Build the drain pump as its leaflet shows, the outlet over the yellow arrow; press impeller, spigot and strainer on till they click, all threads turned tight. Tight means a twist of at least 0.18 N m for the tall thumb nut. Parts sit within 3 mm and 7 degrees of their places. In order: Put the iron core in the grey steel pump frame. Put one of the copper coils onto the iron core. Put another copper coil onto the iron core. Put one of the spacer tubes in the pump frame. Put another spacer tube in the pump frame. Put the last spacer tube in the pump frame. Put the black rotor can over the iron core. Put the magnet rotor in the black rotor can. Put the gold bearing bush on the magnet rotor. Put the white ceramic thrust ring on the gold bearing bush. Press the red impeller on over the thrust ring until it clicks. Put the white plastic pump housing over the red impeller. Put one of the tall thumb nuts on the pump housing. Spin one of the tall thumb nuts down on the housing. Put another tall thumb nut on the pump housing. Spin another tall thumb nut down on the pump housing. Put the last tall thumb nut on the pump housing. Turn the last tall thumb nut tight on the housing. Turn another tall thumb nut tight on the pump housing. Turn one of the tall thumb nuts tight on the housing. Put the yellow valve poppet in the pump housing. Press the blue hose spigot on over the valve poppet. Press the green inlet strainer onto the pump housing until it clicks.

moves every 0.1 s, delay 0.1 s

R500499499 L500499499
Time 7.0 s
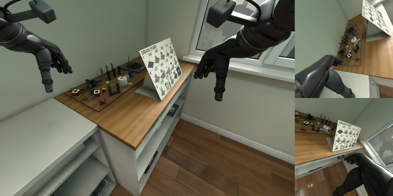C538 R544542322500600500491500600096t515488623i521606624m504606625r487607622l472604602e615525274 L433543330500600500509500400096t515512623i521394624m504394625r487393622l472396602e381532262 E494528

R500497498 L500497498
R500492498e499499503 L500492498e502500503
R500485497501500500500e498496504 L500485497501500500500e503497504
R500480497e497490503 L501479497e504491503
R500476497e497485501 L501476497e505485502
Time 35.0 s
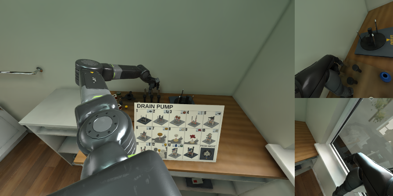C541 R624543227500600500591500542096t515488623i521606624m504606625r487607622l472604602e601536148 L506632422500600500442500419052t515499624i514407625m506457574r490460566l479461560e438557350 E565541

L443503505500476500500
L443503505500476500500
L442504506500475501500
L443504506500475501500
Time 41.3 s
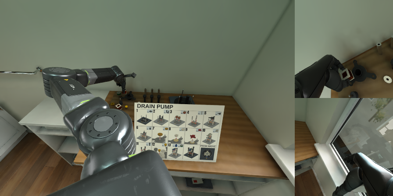C541 R624543227500600500591500542096t515488623i521606624m504606625r487607622l472604602e602536148 L459632427500600500505500400014t515474624i515433626m507456563r490459557l478459551e423557338 E565541

L547493494500520500500e509502508
L547493494500520500500
L547493494500520500500
L546493494500519500500
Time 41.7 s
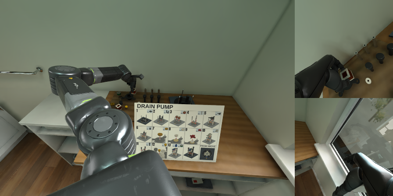C541 R624544227500600500591500542096t515488623i521606624m504606625r487607622l472604602e601536148 L479630425499600500474500403015t515474624i515433626m507455563r490458556l478458551e428557343 E565541

L547492493500520499500
L547493493500520499500
L547493493500520500500
L546493494500520500500
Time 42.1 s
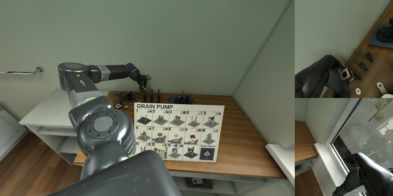C541 R624544227500600500591500542096t515488623i521606624m504606625r487607622l472604602e601536148 L497628422500600500449500414015t515474624i515433626m507455563r490458556l478458551e434556348 E565541

L546492494500520500500
L546492494500519500500
L546492494500519500500
L546493493500520499500
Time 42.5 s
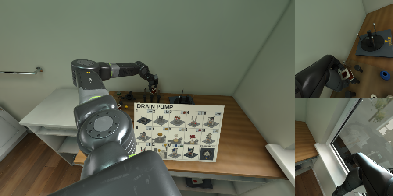C541 R624544227500600500591500542096t515488623i521606624m504606625r487607622l472604602e601536148 L513626421499600500430500428015t515474624i515433626m507455563r490458556l478458551e441556352 E565541

L546493493500520499500
L546493493500520500500
L546493494500520500500
L546492494500520500500
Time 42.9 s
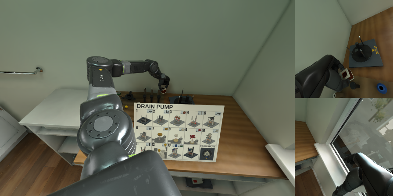C541 R624544227500600500591500542096t515488623i521606624m504606625r487607622l472604602e601536148 L534623418500600500412500453015t515474624i515433626m507455563r490458556l478458551e457556359 E565541

L546492493501520500500
L546492493501520500500e545498508
L544494494500519500500e549500506
L541498494500517499500e547504503
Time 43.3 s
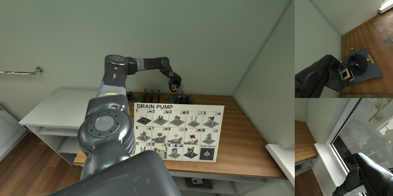C541 R624544227500600500591500542096t515488623i521606624m504606625r487607622l472604602e601536148 L552621416499600500402499479015t515474624i515433626m507455563r490458556l478458551e475556362 E565541

L534507494501515499500e543508501
L520514496501509499500e530510500
L507518498e517511500
L499513499
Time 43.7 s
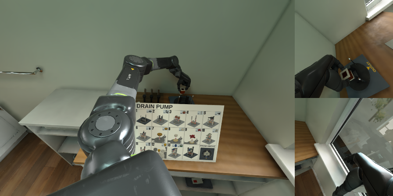C541 R624544227500600500591500542096t515488623i521606624m504606625r487607622l472604602e601536148 L563625414500600500400500496015t515474624i515433626m507455563r490458556l478458551e487559362 E565541

L498504499500500500500
L499499498
hold
hold
